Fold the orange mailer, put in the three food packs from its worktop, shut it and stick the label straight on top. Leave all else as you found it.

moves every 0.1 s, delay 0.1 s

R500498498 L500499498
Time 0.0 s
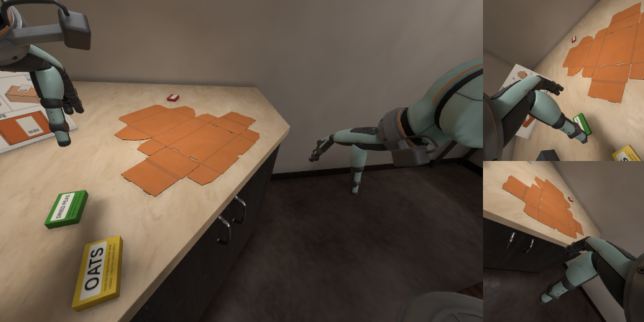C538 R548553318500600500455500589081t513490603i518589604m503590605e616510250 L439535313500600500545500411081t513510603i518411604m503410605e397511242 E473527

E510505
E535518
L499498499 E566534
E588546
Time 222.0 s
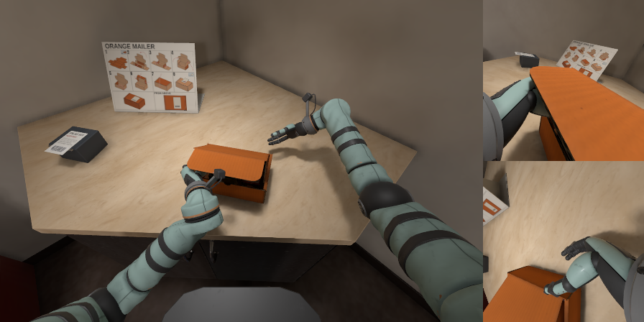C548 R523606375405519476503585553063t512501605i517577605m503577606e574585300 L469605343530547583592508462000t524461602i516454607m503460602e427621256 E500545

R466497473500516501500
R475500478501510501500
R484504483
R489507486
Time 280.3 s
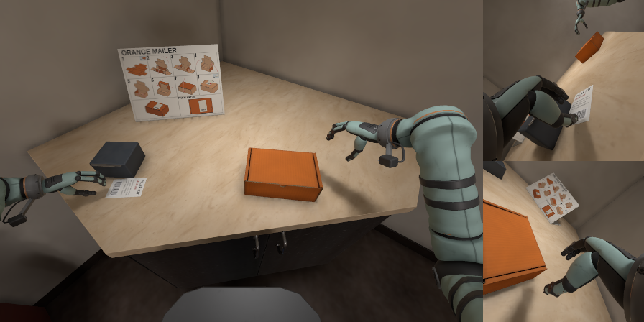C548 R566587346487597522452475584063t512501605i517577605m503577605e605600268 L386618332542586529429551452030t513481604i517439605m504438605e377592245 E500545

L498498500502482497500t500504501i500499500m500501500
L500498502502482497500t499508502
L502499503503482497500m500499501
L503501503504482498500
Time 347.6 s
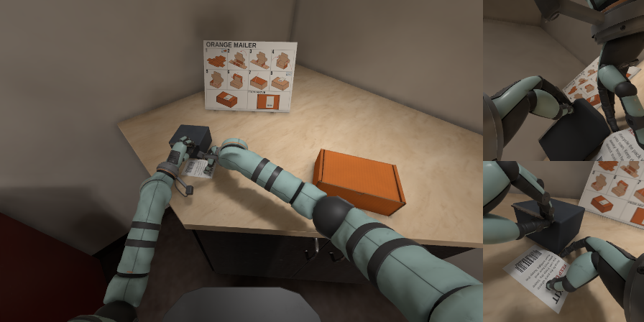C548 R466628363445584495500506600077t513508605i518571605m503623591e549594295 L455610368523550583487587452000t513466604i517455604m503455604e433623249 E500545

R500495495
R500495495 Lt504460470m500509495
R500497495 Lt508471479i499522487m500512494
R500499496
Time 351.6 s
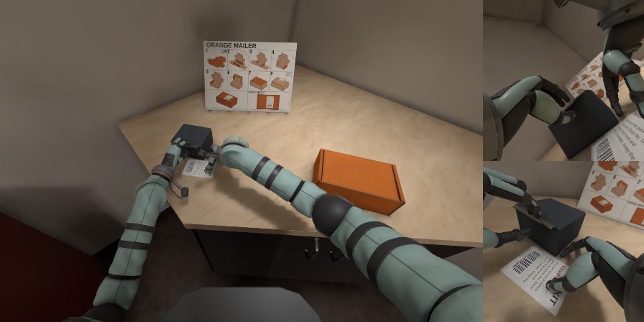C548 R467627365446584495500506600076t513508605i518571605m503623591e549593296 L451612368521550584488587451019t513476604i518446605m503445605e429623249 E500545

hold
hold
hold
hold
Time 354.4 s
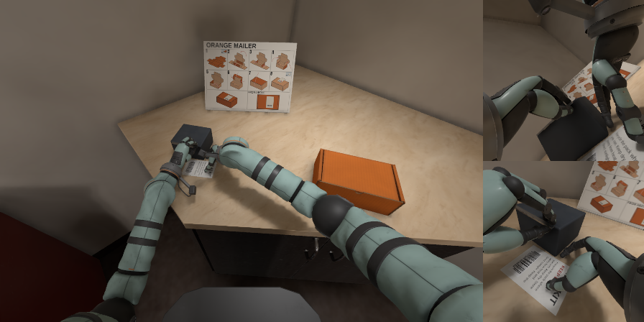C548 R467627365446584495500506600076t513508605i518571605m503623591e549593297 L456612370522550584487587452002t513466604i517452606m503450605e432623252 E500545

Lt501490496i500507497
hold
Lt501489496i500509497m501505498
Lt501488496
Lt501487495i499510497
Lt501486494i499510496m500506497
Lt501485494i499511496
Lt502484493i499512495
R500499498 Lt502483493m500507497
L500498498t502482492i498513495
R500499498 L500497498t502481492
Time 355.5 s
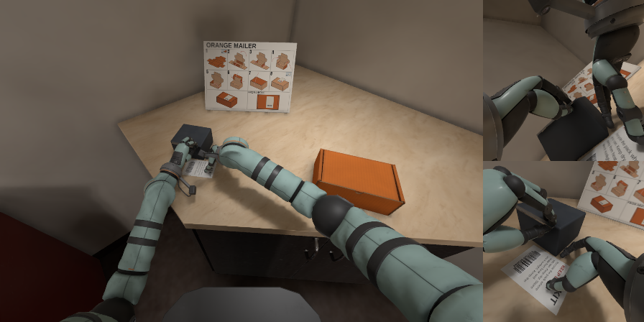C548 R467627365446584495500506600076t513508605i518571605m503623591e549593296 L456612370522550584487587452001t513465604i518452606m503451605e432623252 E500545

R499499497 L500497497t502480491i499514494m501508496
L500496497t503479490e508500499
R500498498 Lt503478489i500515493m501508496e508500499
L500495496t503476488
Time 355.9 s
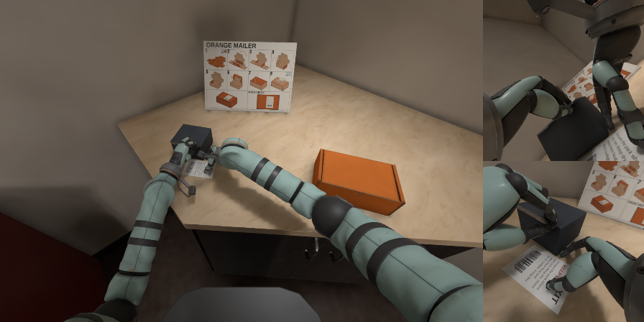C548 R466628364445584495500506600076t513508605i518571605m503623591e549593296 L456612370522550584487587452001t513466604i518453605m504451605e433623251 E500545

hold
L500495495t503474487i497515493m500508496
hold
L500494495t503472485i497517492m500509496
hold
L499493495t504470484
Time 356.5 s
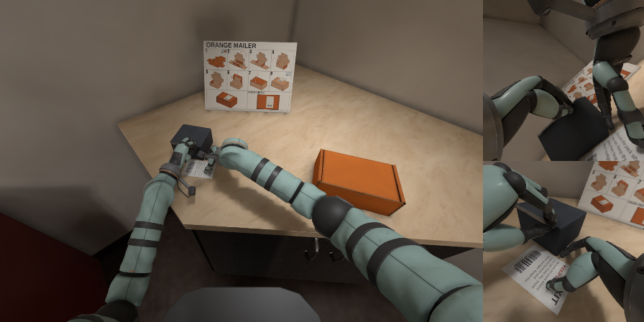C548 R466628364445584495500506600076t513508605i518570605m503623591e549593295 L456612369522550584487586451000t513466604i518454605m503452605e434623250 E500545

L499493494t504469482i498517491
hold
L499493495t505467480i498517491m501509495
L498492495t505466479i499517491
Lt505465478
L498491495t505464477i499518490
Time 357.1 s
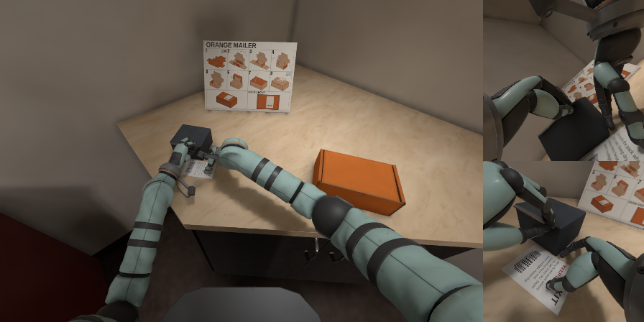C548 R466628364445584495500506600076t513508605i518570605m503623591e549593295 L455612369522550583487586451000t513467605i517456604m504454604e434623250 E500545

hold
Lt505462475i499519490m500509495
L498491494
Lt505461473i499520489
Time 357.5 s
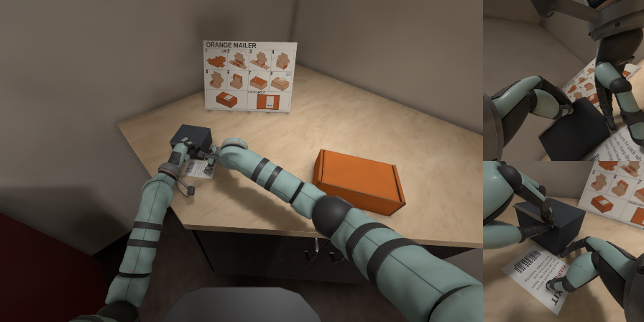C548 R466628364445584495500506600076t513508605i518570605m503623591e549593295 L455611369522551583487586451000t513467605i517456604m504454604e434623250 E500545

Lt506460472m501509495
L499492495
Lt506459471i499521488
L499492495
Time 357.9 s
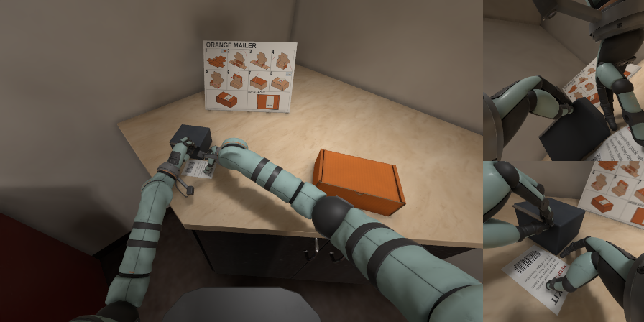C548 R466628364445584495500506600076t513508605i518570605m503623591e549593295 L455611369522551583487586451000t514467605i517456604m504454604e434623249 E500545

hold
L499492495
hold
hold
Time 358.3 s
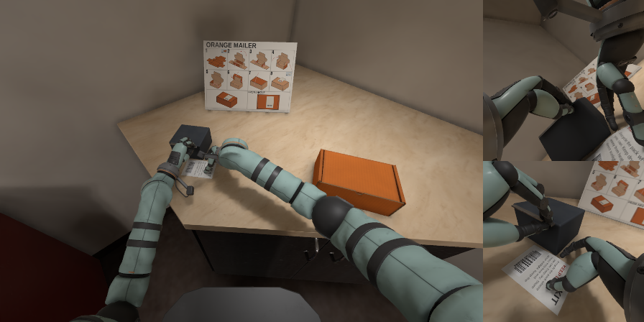C548 R466628364445584495500506600076t513508605i518570605m503623591e549593295 L455611368522550583487586451000t514467605i517456604m504455604e434623249 E500545

R500498496
R499498495
R499498494 L499492495
R499497494
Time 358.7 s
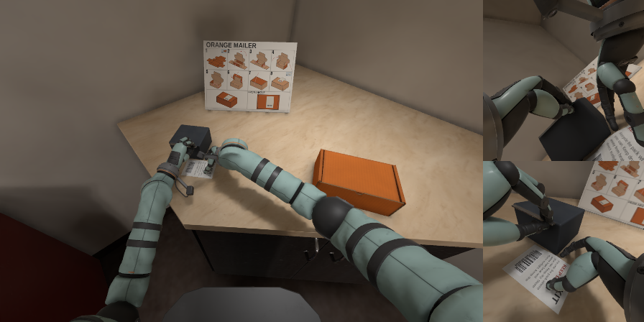C548 R466628363445584495500506600076t513508605i518571605m503623591e549594295 L455611368522550583487586451000t514467605i517456604m504455604e434623249 E500545

L500492496
R500496497 L500493497
R500495497 L500494498
R500495496 L501494498
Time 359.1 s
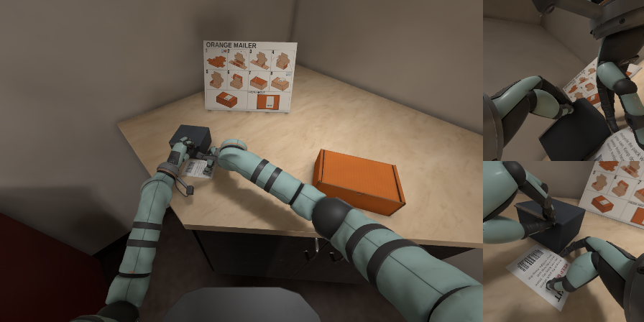C548 R466627362446584495500506600077t513508605i518571605m503623591e549594295 L455610369522550584487586451000t514467605i517456604m504455603e434623250 E500545

R500494496 L501495498
R501493496 L501496498
R500493495 L501497498
R500494495 L501498498t504459471i499519489m500508497
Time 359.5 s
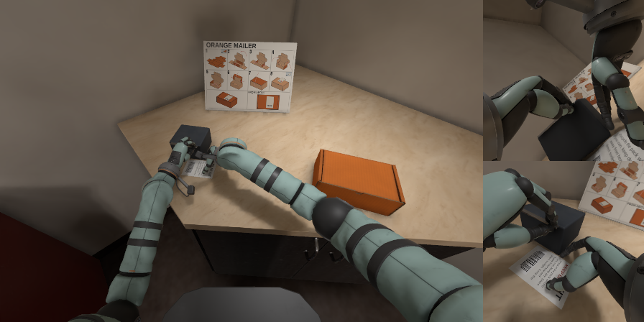C548 R465626362445584495500506600076t513508605i518571605m503623591e549594295 L455611369522550584487586451000t514467605i517457604m504455603e434623250 E500545

R499495494 L501499499
R500497494 L502499500
R500499495 L502500501
R500500496 L502501502
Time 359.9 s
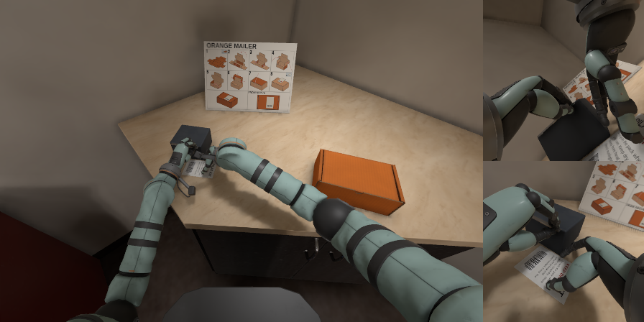C548 R465624360446584495500506600076t513508605i518571605m503623591e550595295 L456612370522550584488587452000t513467605i517457604m504455603e434623251 E500545

R500499497
L502501501499500500500
hold
L501501501t505458470m500508497
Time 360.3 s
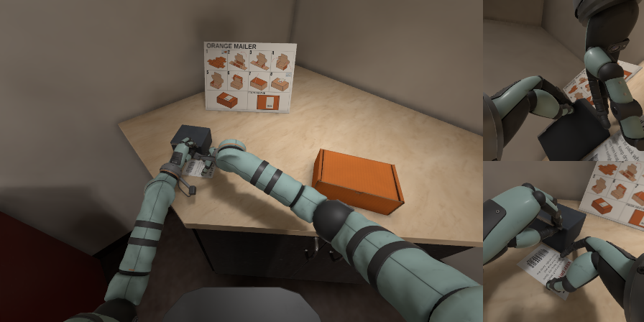C548 R465625360446584495500506600076t513508605i518571605m503623591e550595295 L456612370522549584488587452000t513467605i517456604m504454603e433623252 E500545

Lt503466480i499515492m500506497
L501501500499499500500t500487495i500505498m500502499
L501501499499498500500t500501500i500499500m500500501
L501500498499498500500t500502500m500499500
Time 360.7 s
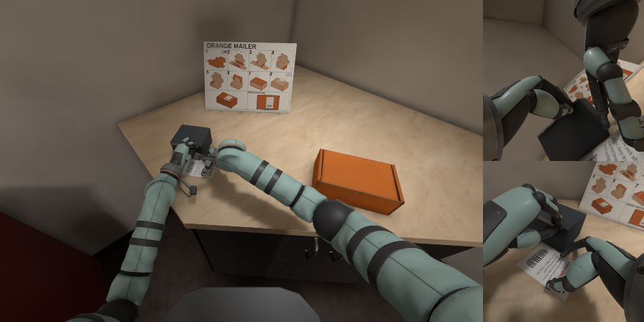C548 R465625360446584495500506600076t513508605i518571605m503623591e550595295 L456612370521549585489587452000t513467605i518455605m504453603e434623252 E500545

L501500498499498500500t500502500i500499500m500498500
L501500498499498501500t500502500i500499500m500498500
L500500497500498501500t500507500i500495500m500494501
L495499495500498500500t500508500i500492500m500492501
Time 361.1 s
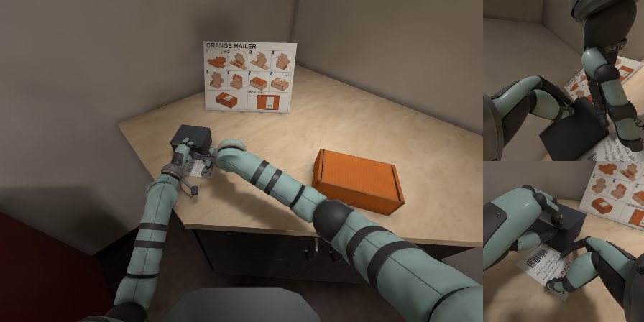C548 R465625359446584495500506600076t513508605i518571605m503623591e550595295 L456612370518550585490587451006t513469605i518452605m504451604e439623250 E500545

L489498494t500506500i500492500
L480497497i500496500m500497501
R500499499 L472497501i500500501m500501501
R501500502 L469498505i500501500
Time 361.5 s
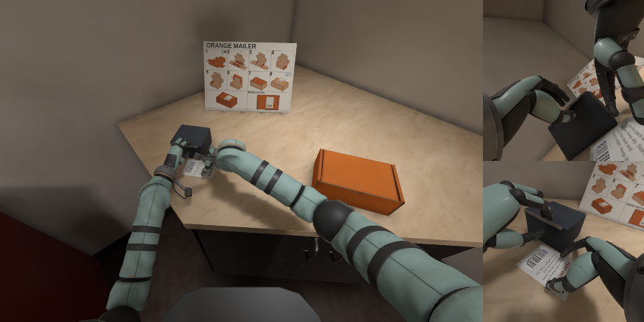C548 R465625359445584495500506600076t513508605i518571605m503623591e549595295 L449612368517550585490587451020t513476605i518444605m504444605e436624249 E500545

R502501505 L470499507i500501500
R503501507 L479499508
R503501506 L490498509
R503501505 L495498509
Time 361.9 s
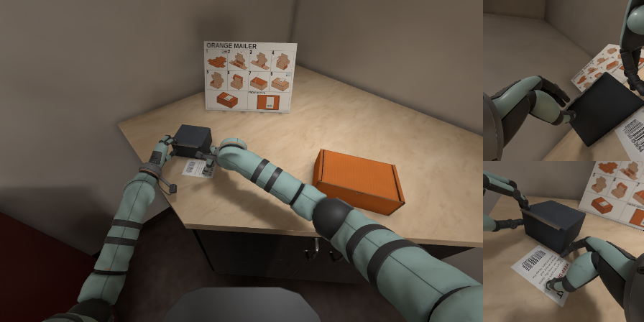C548 R466626362446584495500506600076t513508605i518571605m503623591e550594295 L438612372517550585490587451019t513476605i518445605m504446606e421621251 E500545

R502502504 L496498508
R501502504 L498498506
R501501504 L500498504
L500498504
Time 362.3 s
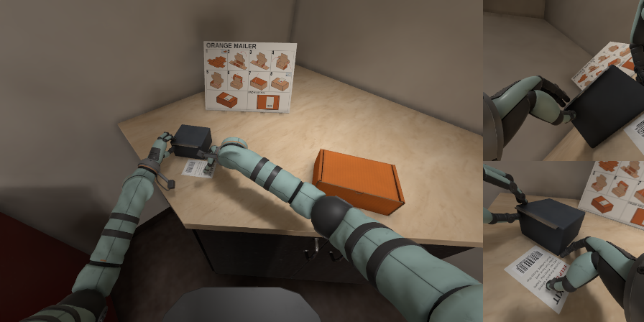C548 R466627364446584495500506600076t513508605i518571605m503623591e548593296 L436612376517550585490587451019t513476605i518445605m504446606e417619255 E500545

R501499499 L500498504t499499500
R501499499 L501498506
L501499506
L501500500t498496499
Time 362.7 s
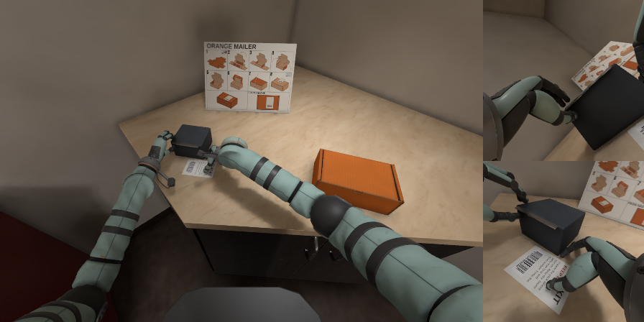C548 R466627365446584495500506600076t513508605i518571605m503623591e548593297 L435612378517550585490586451021t514479605i518445605m504446606e416618258 E500545

L502500492t498496499
L505498486t498497499
L510497484501501500500t500499500
L518497486502502500500t501501500
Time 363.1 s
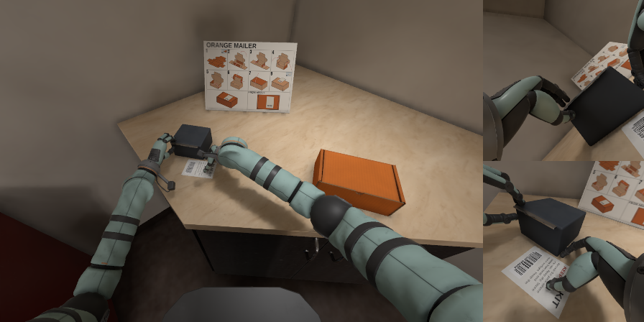C548 R466628365446584495500506600076t513508605i518571605m503623591e548593296 L437612372517550585490587451017t512475604i518445605m504446606e419620252 E500545

L525498490502503499500
L527499493502503499500
L527499494502503500500
L527499494502503500500
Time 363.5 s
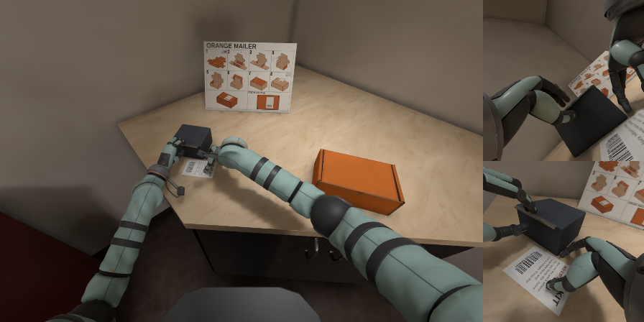C548 R466627365446584495500506600076t513508605i518571605m503623591e548593296 L447612370521548586489588454018t513476604i518445605m504446606e422621251 E500545

L526499494502503500500
L516498495
hold
hold
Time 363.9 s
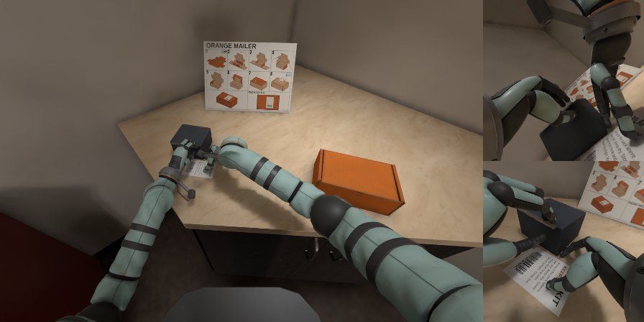C548 R466627365446584495500506600076t513508605i518571605m503623591e548593296 L455612368523546586488589456018t513476604i518445605m504446606e426622250 E500545

hold
L503499501500499500500
L505499503500498500500
L506499504500497500500
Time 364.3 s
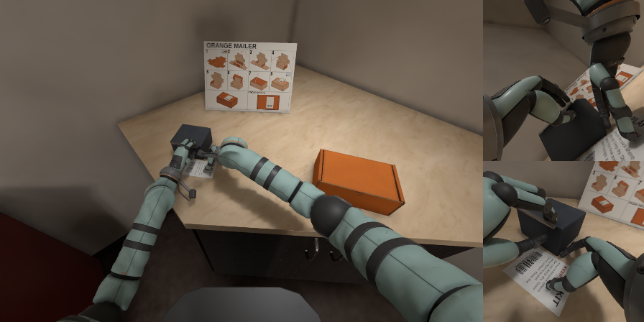C548 R466628365446584495500506600076t513508605i518571605m503623591e548593296 L456612369522546586488589456018t513476604i518445605m504446606e427622250 E500545

L505499504500497500500
L503498502
hold
hold
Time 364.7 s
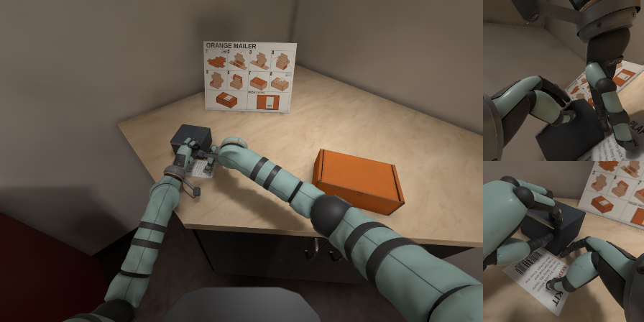C548 R466627365445584495500506600076t513508605i518571605m503623591e548593296 L457613370520546587490589455018t513476604i518445605m504446606e432623251 E500545

Lt500498500i500503500m500504500
Lt500495500i500506500m500506500
Lm500506499
Lt500496500i500506499
Lt500496500i500502499m500501499
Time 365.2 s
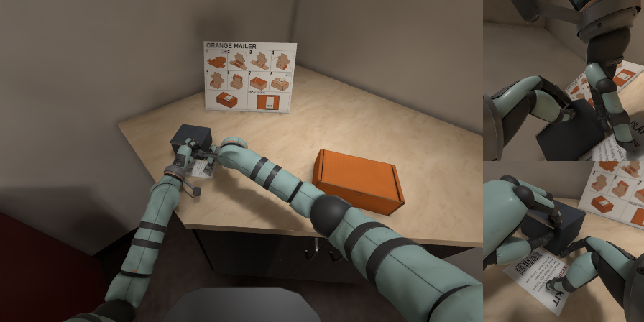C548 R466627365446584495500506600076t513508605i518571605m503623591e548593296 L457612370520546587490589455009t513472604i518450606m504450606e432623251 E500545

Lt500496500
Lt500496500
Lt500496500i500500501
Lt500496500i500499500
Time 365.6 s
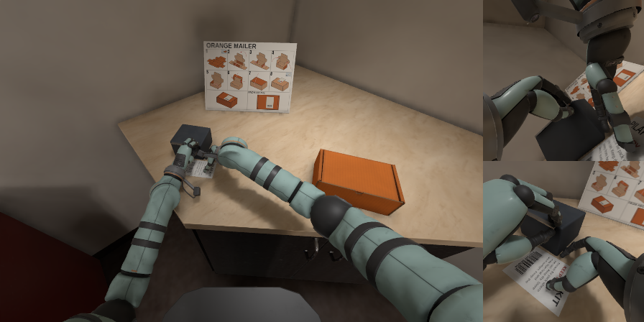C548 R466627365446584495500506600076t513508605i518571605m503623591e548593296 L457613370520546587490589455006t513468604i518450605m504450605e432623251 E500545

Lt500494498i500505499m500503499
Li500505498
Lt500493497i499506498m500504498
Lt501493497i499506498m500505498
Lt501492497i499507498
Lt501491497
Lt501490496i500508497m500505498
Lt501489496m500506498
L500497498t501488495i500509497
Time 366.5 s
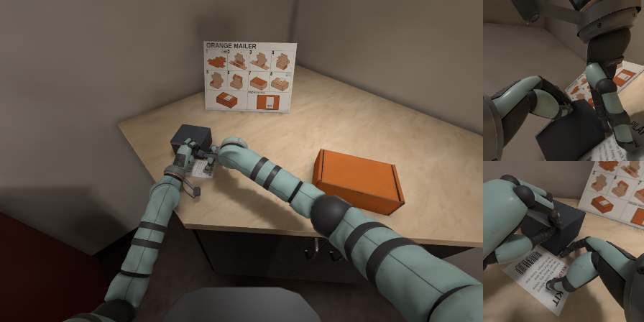C548 R466627365446584495500506600076t513508605i518571605m503623591e548593296 L457612370520546587490589456001t513465604i517452605m504450605e432623251 E500545

L499495496t501486495
L499494495t502485494i499509496m500506497
L499494495t502483493i499509496
L499494495t502481492
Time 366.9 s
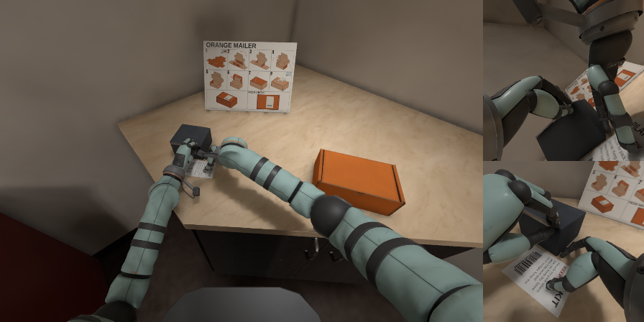C548 R466628364445584495500506600076t513508605i518571605m503623591e548593295 L457612369520546586490589455000t513466605i517454604m504453604e433623250 E500545

L498494494t502480491
L498493495t502479490i500508497m500504498
L499493496t502477489
Lt502476488
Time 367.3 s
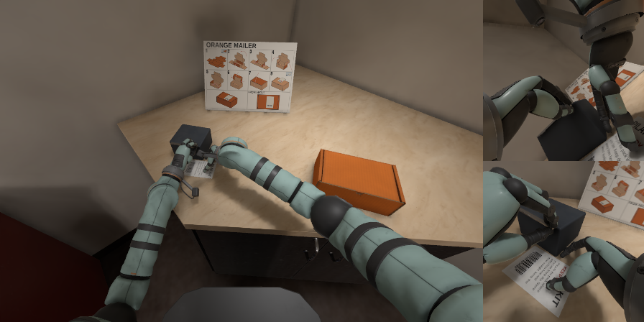C548 R466628364446584495500506600076t513508605i518571605m503623591e548593295 L457612369520546586490589455000t513467605i518455604m503454604e433623249 E500545

Lt502475487i499508496m500504498
Lt502474486i499509496
Lt503473486
Lt503472485i499510496m501505498
R500498497 L499493496t503471484
R499498497 Lt503470484i499511495
L498492496t503469483m500505498
R499498497 Lt503468481i500512494
